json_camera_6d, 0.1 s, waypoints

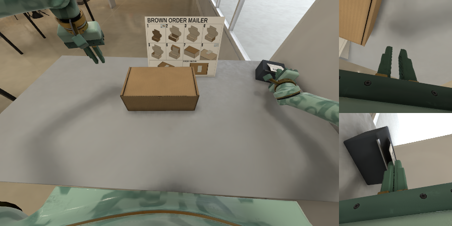R 580 -219 600, 39 -70 60, 5 -63 -78, 0. L -279 -212 446, -5 35 93, -97 19 -13, 14. Base. Head 3 56. Camera 474, 0 -56 -83
{"right": {"position": [0.580, -0.219, 0.600], "rotation": [-0.920, -0.329, 0.212, 0.047, -0.630, -0.775], "gripper": 0.000}, "left": {"position": [-0.279, -0.212, 0.446], "rotation": [0.227, 0.915, -0.332, -0.972, 0.194, -0.129], "gripper": 0.014}, "base": [0.000, 0.000, 0.000], "head": [0.052, 0.980]}

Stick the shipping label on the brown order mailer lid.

{"right": {"position": [0.579, -0.219, 0.598], "rotation": [-0.921, -0.327, 0.212, 0.046, -0.631, -0.774], "gripper": 0.000}, "left": {"position": [-0.279, -0.211, 0.446], "rotation": [0.230, 0.915, -0.333, -0.972, 0.200, -0.120], "gripper": 0.014}, "base": [0.000, 0.000, 0.000], "head": [0.052, 0.979]}
